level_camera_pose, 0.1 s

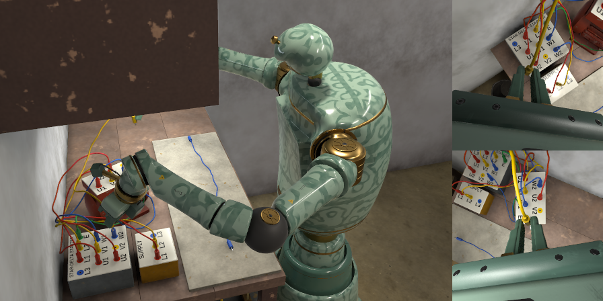R -278 685 1212, -37 86 -36, -78 -7 63, 12. L -278 753 815, -45 87 20, 50 6 87, 12. Base. Camera 1020, 0 56 83, 100 0 0
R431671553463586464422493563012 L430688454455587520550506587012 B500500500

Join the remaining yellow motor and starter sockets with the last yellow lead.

R421677550457579457427498568000 L425697462446580525545502589000
